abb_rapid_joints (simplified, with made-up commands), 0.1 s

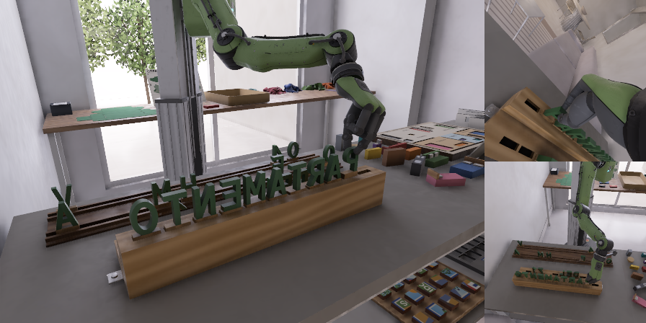R joints 25 40 61 -70 32, 498 -607 144, -26 -21 -94, 63 -78 0, 2, tips 15 34 124, 16 58 125, 7 44 72, -10 40 64. Torso joints 810. Base. Camera 385 -1235 321, -18 93 -32, 98 18 -3
MoveAbsJ [25.1,40.0,60.5,-69.9,32.0], v10, fine, tool0;
g_MoveTo 2.1;
Set_thumb [15.1,33.7,124.1];
Set_index [15.9,57.9,125.4];
Set_middle [6.5,43.8,71.9];
Set_ring [-10.0,40.2,63.8];
Set_torso [809.6];
Set_base [0.0,0.0,0.0];

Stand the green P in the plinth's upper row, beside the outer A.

MoveAbsJ [25.1,40.1,60.6,-70.0,32.0], v10, fine, tool0;
g_MoveTo 0.5;
Set_thumb [15.3,35.7,124.3];
Set_index [15.7,56.9,125.7];
Set_middle [6.5,43.7,71.7];
Set_ring [-10.0,40.2,63.7];
Set_torso [804.3];
